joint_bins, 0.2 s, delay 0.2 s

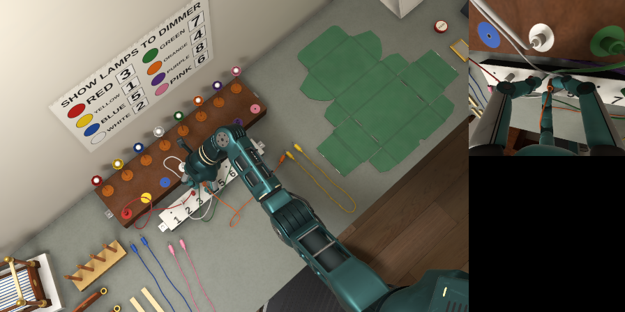R joints 31 46 48 47 -85 115, 581 -184 834, -4 22 -97, -80 -59 -10, 22, tips 0 -19 153, 17 10 153, -16 9 152. Torso joints 649. Base. Camera 352 89 2211, 13 -27 -96, -91 -41 0

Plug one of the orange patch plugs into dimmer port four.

129 128 132 128 124 131 36 128 128 128 128 128 128 128 128 128 128 128 128 128
